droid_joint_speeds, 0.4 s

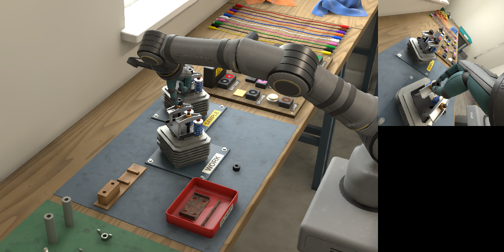R joints -31 50 -39 57 -7 89 103, 561 -5 160, 0 -1 -100, -20 -98 1, 5, tips 13 27 104, 13 50 106, 6 38 52. Torso joints 498. Base. Camera 9 1082 887, 36 -75 -55, -90 -44 2

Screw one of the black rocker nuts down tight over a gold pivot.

[-0.06, -0.10, 0.01, 0.18, -0.07, -0.19, -0.13, 1.00, -0.002, -0.025, 0.009, -0.004, 0.025, 0.010, 0.000, 0.000, 0.000, 0.000, 0.000, 0.000, 0.000]
